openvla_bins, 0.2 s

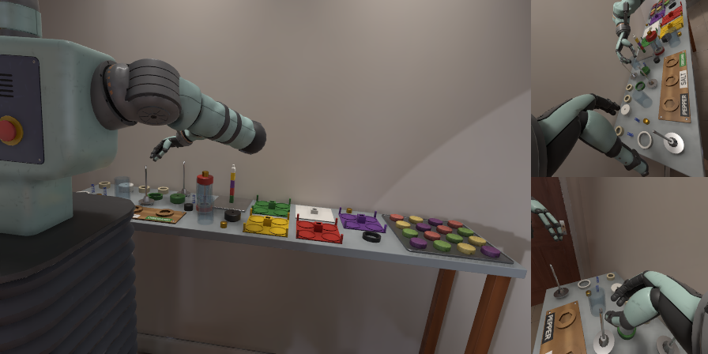R -394 -69 1062, -60 77 -20, -56 -24 79, 17, tips 13 24 104, 20 53 105, 5 55 105. L -681 -130 967, -8 97 24, -72 11 -69, 81, tips 13 10 103, 20 -89 104, 5 -90 105. Base. Camera 1244, 8 -97 -24

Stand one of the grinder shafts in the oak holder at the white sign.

125 131 130 126 127 130 53 128 127 128 128 129 128 128 128 128 128 128 128 128 128 128 255 128 128 128 128 128 128 128 128 128 128 128 128
